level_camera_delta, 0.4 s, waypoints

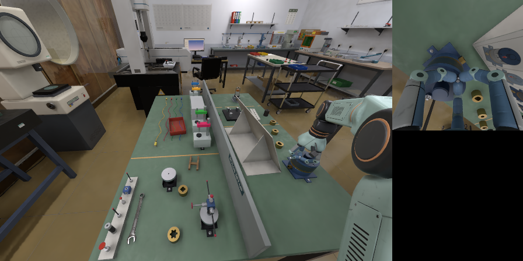R 485 484 405, 0 100 0, -46 0 89, 7, tips 0 -11 132, 11 6 132, -10 6 132. Base. Camera 571, 0 62 79, 100 0 0

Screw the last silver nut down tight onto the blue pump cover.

R498500502500537500499t500517486i477487476m522486477 B500500500
